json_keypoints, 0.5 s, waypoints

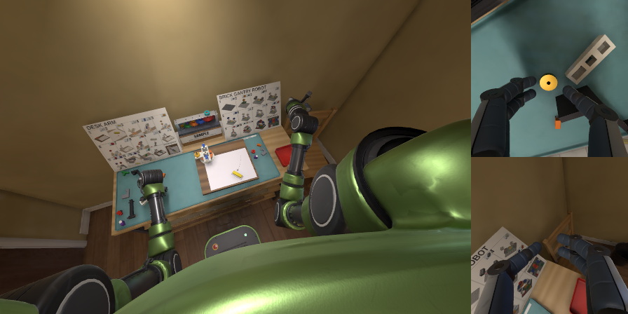R 566 -531 347, 51 -73 -45, -85 -49 -17, 24, tips 0 -21 146, 12 20 147, -12 20 146. L 488 290 44, 0 0 -100, 50 87 0, 41, tips 0 30 146, 12 -29 147, -12 -28 147. Base. Camera 96 -23 891, 47 -16 -87, -33 -94 0
{"right": {"points": [504.4, -443.0, 400.3, 584.8, -520.1, 350.5, 547.5, -541.8, 343.1], "thumb": [0.0, -20.8, 145.6], "index": [11.5, 19.9, 147.0], "middle": [-11.5, 20.2, 146.3]}, "left": {"points": [487.9, 289.9, 164.1, 503.3, 316.5, 44.2, 472.8, 263.6, 44.1], "thumb": [0.0, 29.6, 145.7], "index": [11.5, -28.6, 146.6], "middle": [-11.5, -28.4, 147.0]}, "base": [0.0, 0.0, 0.000]}

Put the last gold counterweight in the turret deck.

{"right": {"points": [504.7, -443.1, 400.2, 584.8, -520.3, 350.4, 547.9, -541.8, 343.0], "thumb": [0.0, -20.7, 145.7], "index": [11.5, 19.8, 147.0], "middle": [-11.5, 19.9, 147.1]}, "left": {"points": [487.8, 289.8, 139.6, 503.3, 316.3, 19.7, 472.9, 263.8, 19.5], "thumb": [0.0, 29.3, 145.7], "index": [11.5, -28.4, 146.6], "middle": [-11.5, -28.6, 147.0]}}
